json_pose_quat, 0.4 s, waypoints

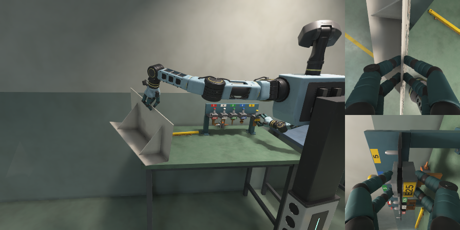R 598 -208 192, 99 16 -1, -1 -2 -100, 35, tips 19 -23 130, 19 29 131, -19 28 131, -19 -23 131. L 370 753 408, 36 10 -93, 47 -88 8, 0, tips 19 8 130, 19 -5 130, -19 -6 130, -19 7 130. Base. Camera -654 902 697, 92 -26 -31, -26 -97 3
{"right": {"position": [0.598, -0.208, 0.192], "rotation": [0.531, -0.547, 0.456, -0.459], "gripper": 0.035, "thumb": [0.019, -0.023, 0.130], "index": [0.019, 0.029, 0.131], "middle": [-0.019, 0.028, 0.131], "ring": [-0.019, -0.023, 0.131]}, "left": {"position": [0.370, 0.753, 0.408], "rotation": [0.006, -0.950, -0.245, -0.191], "gripper": 0.000, "thumb": [0.019, 0.008, 0.130], "index": [0.019, -0.005, 0.130], "middle": [-0.019, -0.006, 0.130], "ring": [-0.019, 0.007, 0.130]}, "base": [0.000, 0.000, 0.000]}

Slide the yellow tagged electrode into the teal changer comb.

{"right": {"position": [0.615, -0.212, 0.195], "rotation": [0.533, -0.544, 0.455, -0.462], "gripper": 0.020, "thumb": [0.019, 0.005, 0.118], "index": [0.019, -0.015, 0.107], "middle": [-0.019, -0.021, 0.101], "ring": [-0.019, 0.021, 0.103]}, "left": {"position": [0.369, 0.753, 0.410], "rotation": [0.006, -0.950, -0.244, -0.193], "thumb": [0.019, -0.007, 0.122], "index": [0.019, 0.023, 0.109], "middle": [-0.020, 0.020, 0.114], "ring": [-0.018, -0.023, 0.109]}}
